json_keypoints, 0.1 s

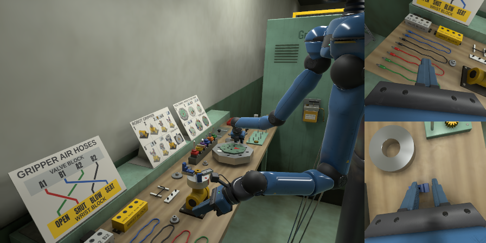R 438 -630 849, -11 -49 -87, -98 20 1, 32. L 539 405 1000, 82 5 -57, 5 -100 0, 0. Base. Camera 388 1111 1542, 26 -92 -29, -97 -26 -3
{"right": {"points": [450.4, -571.2, 953.2, 462.9, -635.1, 849.1, 412.2, -624.8, 849.6]}, "left": {"points": [441.0, 399.1, 1068.4, 539.6, 394.6, 999.5, 538.6, 414.5, 999.6]}, "base": [0.0, 0.0, 0.000]}

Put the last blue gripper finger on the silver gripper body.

{"right": {"points": [448.7, -573.9, 946.8, 461.5, -637.9, 842.9, 410.8, -627.6, 843.2]}, "left": {"points": [440.7, 399.6, 1068.3, 539.4, 395.1, 999.4, 538.4, 415.0, 999.5]}}
